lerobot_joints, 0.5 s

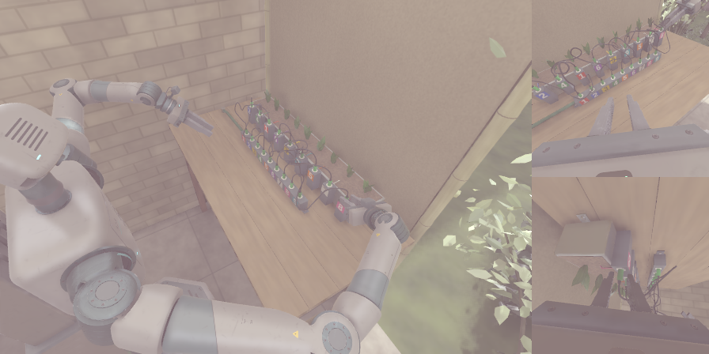R joints 75 45 -74 68 -55 54 -61, 806 -238 126, 35 76 -55, -91 42 0, 30. L joints 107 84 -100 133 -99 47 20, 552 321 215, 61 -42 -67, -57 -82 0, 30. Torso joints 631. Base. Camera 219 -555 885, 40 56 -73, 81 -59 -1
{"right_j1.pos": 74.8, "right_j2.pos": 45.4, "right_j3.pos": -73.6, "right_j4.pos": 67.5, "right_j5.pos": -55.2, "right_j6.pos": 53.9, "right_j7.pos": -60.5, "right_grip.pos": 24, "left_j1.pos": 107.3, "left_j2.pos": 83.8, "left_j3.pos": -100.3, "left_j4.pos": 132.9, "left_j5.pos": -98.7, "left_j6.pos": 47.4, "left_j7.pos": 20.1, "left_grip.pos": 24, "t1.pos": 631.3, "forward.pos": 0.0, "left.pos": 0.0, "turn_left.pos": 0.0}

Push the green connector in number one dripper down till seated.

{"right_j1.pos": 80.5, "right_j2.pos": 63.5, "right_j3.pos": -77.3, "right_j4.pos": 91.2, "right_j5.pos": -59.2, "right_j6.pos": 48.7, "right_j7.pos": -43.7, "right_grip.pos": 24, "left_j1.pos": 107.4, "left_j2.pos": 83.8, "left_j3.pos": -100.2, "left_j4.pos": 132.9, "left_j5.pos": -98.5, "left_j6.pos": 47.6, "left_j7.pos": 20.0, "left_grip.pos": 24, "t1.pos": 629.7, "forward.pos": 0.1, "left.pos": -0.1, "turn_left.pos": 0.0}
